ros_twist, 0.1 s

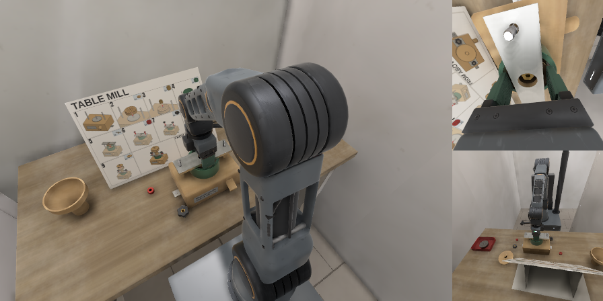R 412 -27 139, 1 0 -100, -100 0 -1, 63. Base. Camera 7 127 662, 56 -33 -76, -51 -86 0

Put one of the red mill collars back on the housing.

twist: {linear: {x: 0.000, y: 0.000, z: 0.030}, angular: {x: 0.00, y: 0.00, z: 0.00}}
gripper: {position: 0.063}
cmd_vel: {linear: {x: 0.000, y: 0.000}, angular: {z: 0.00}}
